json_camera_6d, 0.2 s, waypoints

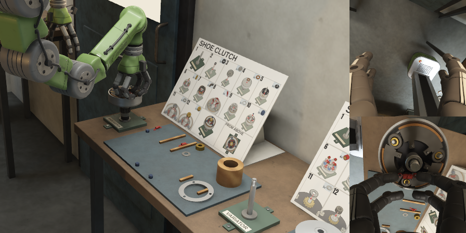R -138 -63 1623, -5 90 43, 64 -30 71, 28, tips 19 -22 130, 18 22 130, -18 15 128, -18 -15 128. L -434 -267 1885, -6 90 43, 82 29 -50, 126, tips 18 74 147, 18 -74 147, -18 -74 147, -18 74 147. Base. Camera 762, 5 -90 -43
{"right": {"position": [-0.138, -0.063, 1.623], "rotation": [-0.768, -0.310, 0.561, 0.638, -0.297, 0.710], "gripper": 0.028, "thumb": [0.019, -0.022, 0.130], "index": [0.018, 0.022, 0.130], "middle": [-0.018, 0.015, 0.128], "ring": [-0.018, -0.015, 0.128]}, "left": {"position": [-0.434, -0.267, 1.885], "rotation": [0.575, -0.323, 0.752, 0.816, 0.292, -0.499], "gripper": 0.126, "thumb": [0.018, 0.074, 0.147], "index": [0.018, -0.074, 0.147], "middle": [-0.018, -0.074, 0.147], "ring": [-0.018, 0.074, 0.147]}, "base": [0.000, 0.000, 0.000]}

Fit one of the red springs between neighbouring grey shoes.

{"right": {"position": [-0.139, -0.068, 1.621], "rotation": [-0.770, -0.307, 0.560, 0.637, -0.303, 0.709], "gripper": 0.014, "thumb": [0.019, -0.020, 0.129], "index": [0.018, 0.016, 0.128], "middle": [-0.018, 0.014, 0.129], "ring": [-0.018, -0.015, 0.128]}, "left": {"position": [-0.434, -0.267, 1.885], "rotation": [0.575, -0.323, 0.752, 0.816, 0.292, -0.499], "gripper": 0.126, "thumb": [0.018, 0.074, 0.147], "index": [0.018, -0.074, 0.147], "middle": [-0.018, -0.074, 0.147], "ring": [-0.018, 0.074, 0.147]}, "base": [0.000, 0.000, 0.000]}
